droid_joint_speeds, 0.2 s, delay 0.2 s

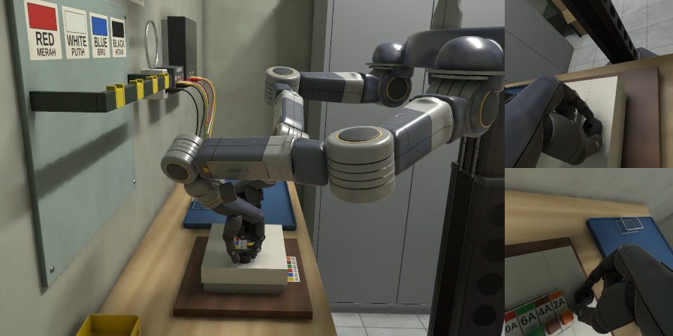R joints -13 89 -108 72 69 -101 139, 467 48 98, 1 0 -100, 61 -79 1, 13, tips 13 28 124, 15 66 125, 7 45 63, -10 43 56, -22 42 51. L joints 37 78 -90 59 111 -105 -122, 470 219 97, 0 0 -100, 84 54 0, 12, tips 14 -29 124, 15 -67 126, 7 -45 63, -10 -43 56, -22 -42 51. Torso joints 596. Base. Camera 468 980 483, -1 -96 -26, -100 1 2

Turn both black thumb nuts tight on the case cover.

[0.63, 0.25, -0.27, 0.96, -0.69, 1.17, -1.24, 0.83, 0.000, 0.000, 0.000, 0.000, 0.000, 0.000, 0.000, -0.006, 0.011, 0.001, -0.002, 0.009, -0.002, -0.005, 0.010, 0.82, -0.17, 0.03, 0.82, -0.01, 1.12, 1.79, 0.84, 0.000, 0.000, 0.000, -0.001, -0.005, 0.001, 0.000, 0.000, 0.000, 0.000, 0.000, 0.000, 0.000, 0.000, 0.000, 0.001, 0.000, 0.000, 0.00]
